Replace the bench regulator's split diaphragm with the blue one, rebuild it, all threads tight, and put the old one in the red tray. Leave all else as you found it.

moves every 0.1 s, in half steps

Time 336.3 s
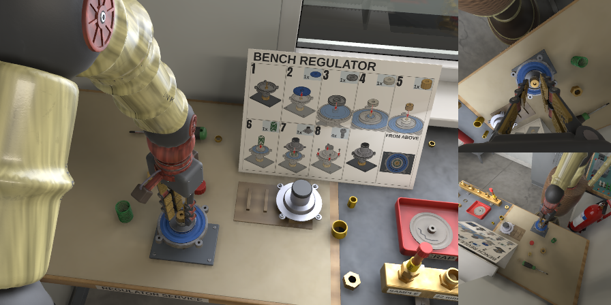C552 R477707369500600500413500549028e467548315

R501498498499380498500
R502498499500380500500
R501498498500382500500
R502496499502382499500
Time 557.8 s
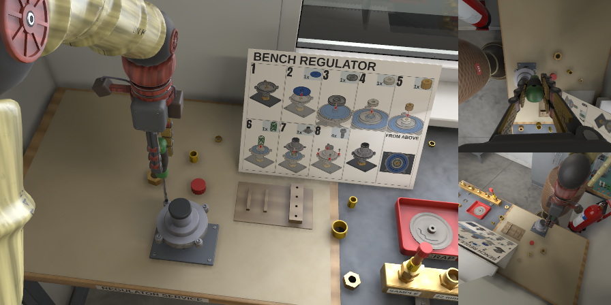C552 R468675381495600501518500598030e462538301

R501500496500626500500
R501500496500624500500
R501500498500622500500
R501500498501620502500
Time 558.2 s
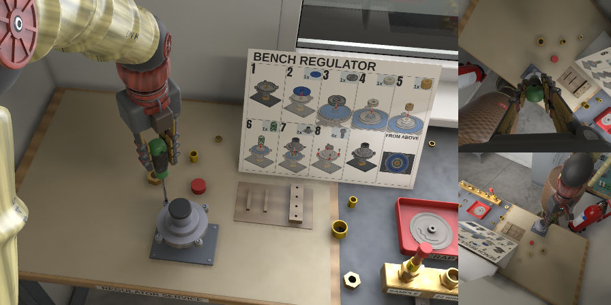C552 R468675380498600505586499551030e461538298

R503496497501586502500
R503492497500536500500
R501490498500472500500
R501492498500418500500
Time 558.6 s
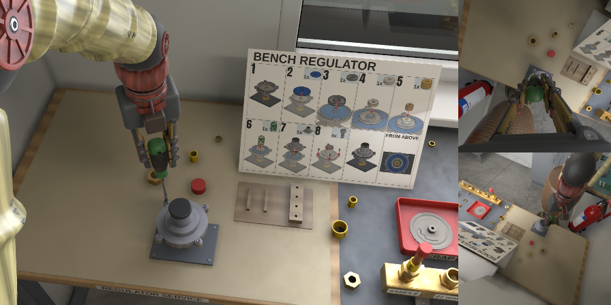C552 R468674380498600505591499542030e461537297

R501496498500390500500
R503498497500382500500
R502498499500378500500
R501496498502376499500
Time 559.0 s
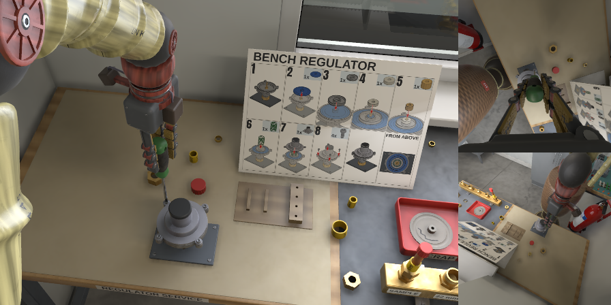C552 R468675380495600501529500596030e462538299

R501496498502374499500
R501496498502374499500
R501496498499374498500
R501498498499374498500
